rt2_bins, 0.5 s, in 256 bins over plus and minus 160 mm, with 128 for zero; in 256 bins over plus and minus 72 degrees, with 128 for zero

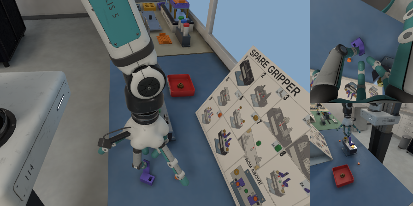R 362 78 82, 0 0 -100, 44 90 1, 26, tips 0 -21 147, 113 -36 129, 12 17 146, -13 17 147, -112 -37 130. Camera 364 -261 548, 4 77 -64, 100 -6 0

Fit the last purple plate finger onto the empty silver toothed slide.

0 126 128 106 128 128 123 213 128 128 128 128 128 128 128 128 128 128 128 128 128 128 128
